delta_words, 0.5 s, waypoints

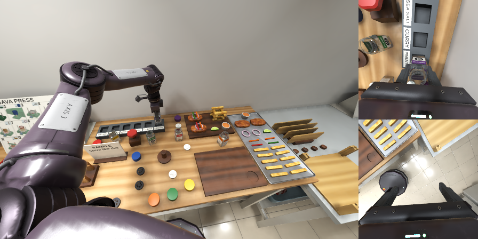R 580 351 31, 0 100 0, 94 0 -34, 110. L -141 519 560, 0 100 0, -16 0 99, 43. Base. Head 20 44. Camera 620, 0 70 71, 100 0 0

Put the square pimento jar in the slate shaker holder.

R right 0 L down 13 near 1 tipaway 0 close 6 B500500500
